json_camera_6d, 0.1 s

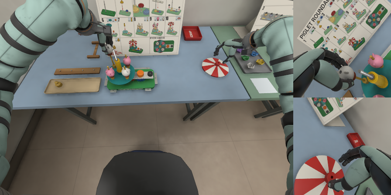R 369 -200 522, 0 46 89, -36 -82 43, 47, tips 13 10 105, 20 69 105, 5 69 106. L -153 -195 411, -3 46 89, -8 88 -47, 28, tips 13 -18 104, 21 -58 105, 6 -59 105. Base. Head 1 46. Camera 439, -1 -47 -89
{"right": {"position": [0.369, -0.200, 0.522], "rotation": [-0.932, 0.323, -0.165, -0.363, -0.825, 0.434], "gripper": 0.047, "thumb": [0.013, 0.010, 0.105], "index": [0.020, 0.069, 0.105], "middle": [0.005, 0.069, 0.106]}, "left": {"position": [-0.153, -0.195, 0.411], "rotation": [0.997, 0.082, -0.014, -0.079, 0.882, -0.465], "gripper": 0.028, "thumb": [0.013, -0.018, 0.104], "index": [0.021, -0.058, 0.105], "middle": [0.006, -0.059, 0.105]}, "base": [0.000, 0.000, 0.000], "head": [0.017, 0.803]}

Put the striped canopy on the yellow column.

{"right": {"position": [0.370, -0.200, 0.522], "rotation": [-0.932, 0.323, -0.166, -0.363, -0.825, 0.433], "gripper": 0.046, "thumb": [0.013, 0.010, 0.105], "index": [0.020, 0.069, 0.105], "middle": [0.005, 0.069, 0.106]}, "left": {"position": [-0.154, -0.193, 0.417], "rotation": [0.996, 0.090, -0.013, -0.086, 0.881, -0.466], "gripper": 0.013, "thumb": [0.013, -0.025, 0.103], "index": [0.020, -0.053, 0.104], "middle": [0.006, -0.055, 0.104]}, "base": [0.000, 0.000, 0.000], "head": [0.017, 0.803]}
